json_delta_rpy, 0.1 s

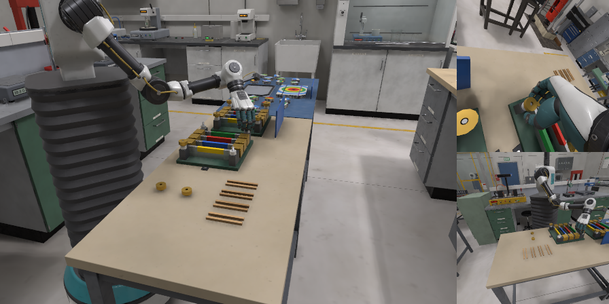R 511 -358 932, 0 0 -100, -9 -100 0, 34, tips 14 22 124, 21 71 125, 4 71 125, -12 69 121, -28 72 109. Base. Camera -120 -1361 1381, 43 79 -43, 87 -49 -1

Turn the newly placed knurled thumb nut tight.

{"arm": {"position": {"x": -0.2, "y": -0.8, "z": 0.3}, "rotation": {"roll": -0.4, "pitch": 0.1, "yaw": 10.8}}}
